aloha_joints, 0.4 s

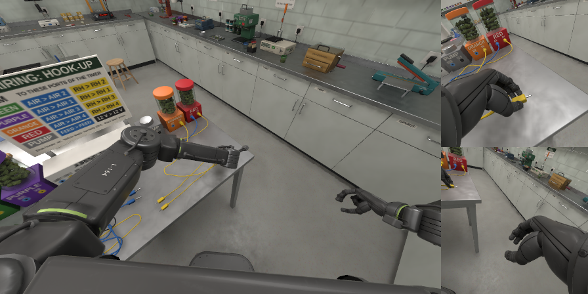R joints 30 111 -78 125 20 0 92, 329 -399 140, 3 37 -93, 100 -9 0, 21, tips 12 23 104, 20 57 105, 5 56 105, -8 33 56, -18 33 51. L joints 74 10 -113 80 32 -71 145, 573 -5 49, 25 -28 -93, -75 -66 0, 9, tips 12 -27 104, 21 -47 105, 6 -49 105, -8 -34 49, -18 -33 44. Torso joints 834. Base. Head 4 50. Camera 131 2 650, 64 5 -77, 7 -100 0
[1.290, 0.169, -1.973, 1.404, 0.552, -1.243, 2.522, 0.11, 0.012, -0.027, 0.104, 0.021, -0.047, 0.105, 0.006, -0.049, 0.105, -0.008, -0.034, 0.049, -0.018, -0.033, 0.044, 0.524, 1.939, -1.359, 2.174, 0.348, 0.002, 1.613, 0.26, 0.012, 0.023, 0.104, 0.020, 0.057, 0.105, 0.005, 0.056, 0.105, -0.008, 0.033, 0.056, -0.018, 0.033, 0.051, 0.834, 0.000, 0.000, 0.000, 0.068, 0.873]

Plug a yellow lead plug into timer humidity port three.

[1.501, 0.476, -2.008, 1.774, 0.765, -1.356, 2.710, 0.00, 0.016, -0.054, 0.092, 0.017, -0.034, 0.099, 0.005, -0.037, 0.099, -0.008, -0.035, 0.048, -0.018, -0.035, 0.042, 0.525, 1.938, -1.360, 2.174, 0.349, 0.000, 1.612, 0.26, 0.012, 0.023, 0.104, 0.020, 0.056, 0.105, 0.005, 0.057, 0.105, -0.008, 0.033, 0.055, -0.018, 0.032, 0.051, 0.835, 0.000, 0.000, 0.000, 0.068, 0.873]
